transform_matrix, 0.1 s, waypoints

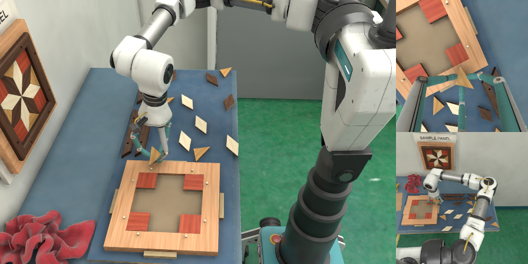R 498 -38 66, 9 0 -100, 53 -85 5, 27, tips 0 -20 199, 17 10 199, -17 10 199. Base. Camera 336 621 799, 4 -72 -70, -100 -4 -2
matrix: 0.845 0.527 0.092 0.498 0.529 -0.848 -0.003 -0.038 0.076 0.051 -0.996 0.066; gripper: 0.027; thumb: 0.000 -0.020 0.199; index: 0.017 0.010 0.199; middle: -0.017 0.010 0.199
base: 0.000 0.000 0.000

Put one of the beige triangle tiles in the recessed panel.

matrix: 0.845 0.526 0.099 0.520 0.528 -0.849 0.002 0.059 0.085 0.051 -0.995 0.062; gripper: 0.013; thumb: 0.000 -0.014 0.198; index: 0.008 0.005 0.197; middle: -0.009 0.005 0.197
